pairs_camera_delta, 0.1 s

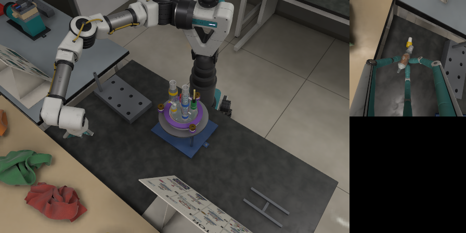R -413 62 1221, -23 19 95, 78 -54 30, 21, tips 0 -30 202, 11 4 199, -9 4 199. Base. Camera 1130, -2 -57 -82

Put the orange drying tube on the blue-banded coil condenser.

position x=+5 y=-3 z=-4 rotation rx=-0.7 ry=+0.8 rz=-0.5 grip=-15 thumb thumb_x=+0 thumb_y=+13 thumb_z=-2 index index_x=-2 index_y=-8 index_z=-2 middle middle_x=+3 middle_y=-10 middle_z=-3 | base forward=+0 left=+0 turn_left=+0.0
